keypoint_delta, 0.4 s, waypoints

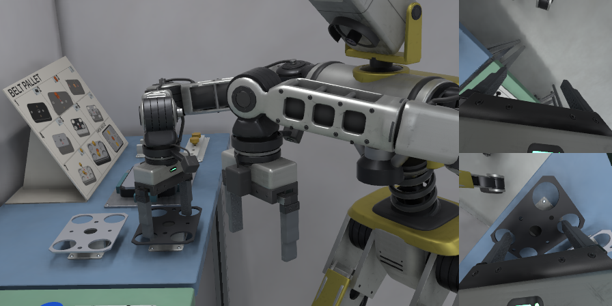R -144 483 1065, -1 100 0, -57 0 -82, 102. L 24 391 788, 0 100 0, 59 0 -81, 110. Base. Camera 1373, -2 32 95, 100 5 0

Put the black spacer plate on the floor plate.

R500499500487500481513500519 B500500500
